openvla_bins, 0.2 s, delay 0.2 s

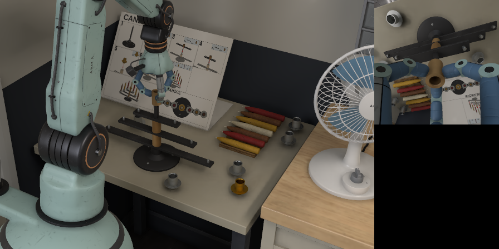R -86 -77 1620, -2 83 55, -27 -54 80, 20, tips 0 -21 132, 15 9 132, -15 8 132. Base. Camera 1039, 2 -83 -55

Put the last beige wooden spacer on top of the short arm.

128 131 130 128 128 128 10 128 128 128 128 128 128 128 128 128 128 128 128
